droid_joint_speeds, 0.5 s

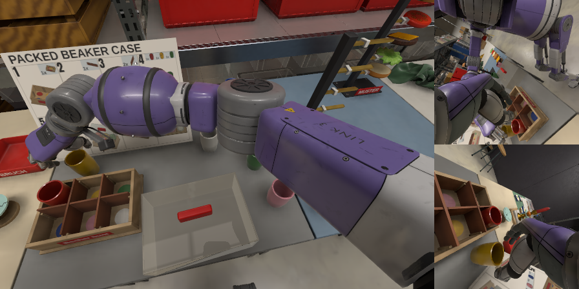R joints 98 -13 -86 62 78 -43 -53, 481 307 105, 45 21 -87, -42 91 0, 63, tips 15 8 124, 24 86 125, 6 86 125, -10 40 66. L joints 93 131 -67 129 143 -69 -111, 241 375 258, 38 2 -92, 6 100 5, 13, tips 15 -33 124, 23 -60 125, 6 -61 125, -10 -40 66. Torso joints 426. Base. Head -10 54. Camera 160 -13 498, 58 -10 -81, -18 -98 0

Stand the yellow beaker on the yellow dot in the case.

[-0.07, -0.02, -0.04, -0.08, 0.01, 0.06, -0.07, 0.36, 0.001, 0.004, 0.000, -0.001, -0.004, 0.000, 0.000, -0.002, 0.000, 0.000, 0.000, 0.000, 0.00, 0.00, 0.00, 0.00, 0.00, 0.00, 0.00, 0.86, 0.000, 0.000, 0.000, 0.000, 0.000, 0.000, 0.000, 0.000, 0.000, 0.000, 0.000, 0.000, 0.000, 0.000, 0.000, 0.000, 0.00, 0.00]
